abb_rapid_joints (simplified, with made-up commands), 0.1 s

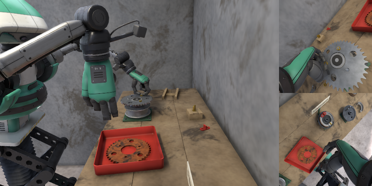R joints 114 74 -80 104 -77 111 -56, 450 -310 1059, 0 65 -76, -1 -76 -65, 39, tips 16 19 124, 24 74 125, 6 73 125, -10 40 66, -22 39 60. L joints 125 49 -122 105 84 -41 31, 570 145 911, 0 1 -100, -88 48 1, 1, tips 17 -35 106, 18 -59 108, 7 -43 64, -10 -41 57, -21 -41 52. Torso joints 202. Base. Camera 496 -802 1249, 6 95 -32, 99 -9 -7
T_ROB_R: MoveAbsJ [114.2,74.0,-79.5,104.1,-76.7,110.6,-55.9], v10, fine, tool0;
T_ROB_R: g_MoveTo 39.1;
T_ROB_R: Set_thumb [15.6,19.5,124.0];
T_ROB_R: Set_index [24.0,73.6,125.2];
T_ROB_R: Set_middle [6.2,73.4,125.1];
T_ROB_R: Set_ring [-10.1,40.4,65.8];
T_ROB_R: Set_little [-21.5,39.0,59.6];
T_ROB_L: MoveAbsJ [125.5,49.5,-122.2,105.1,83.6,-41.3,31.4], v10, fine, tool0;
T_ROB_L: g_MoveTo 1.2;
T_ROB_L: Set_thumb [16.8,-34.8,105.6];
T_ROB_L: Set_index [18.2,-58.6,108.0];
T_ROB_L: Set_middle [6.6,-43.3,63.9];
T_ROB_L: Set_ring [-9.7,-41.0,57.3];
T_ROB_L: Set_little [-21.5,-40.5,51.7];
Set_torso [201.6];
Set_base [0.0,0.0,0.0];

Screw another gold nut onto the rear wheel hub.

T_ROB_R: MoveAbsJ [114.1,74.1,-79.5,104.2,-76.7,110.5,-56.0], v10, fine, tool0;
T_ROB_R: g_MoveTo 39.0;
T_ROB_R: Set_thumb [15.5,19.2,124.1];
T_ROB_R: Set_index [24.0,73.5,125.2];
T_ROB_R: Set_middle [6.3,73.4,125.1];
T_ROB_R: Set_ring [-10.1,40.2,65.2];
T_ROB_R: Set_little [-20.6,39.2,59.4];
T_ROB_L: MoveAbsJ [117.3,51.5,-113.5,98.6,102.7,-42.3,-5.7], v400, fine, tool0;
T_ROB_L: g_MoveTo 0.0;
T_ROB_L: Set_thumb [18.4,-40.1,102.8];
T_ROB_L: Set_index [19.5,-49.8,103.5];
T_ROB_L: Set_middle [6.6,-44.3,63.2];
T_ROB_L: Set_ring [-9.7,-42.0,56.4];
T_ROB_L: Set_little [-21.1,-40.6,51.5];
Set_base [-0.2,0.0,0.0];
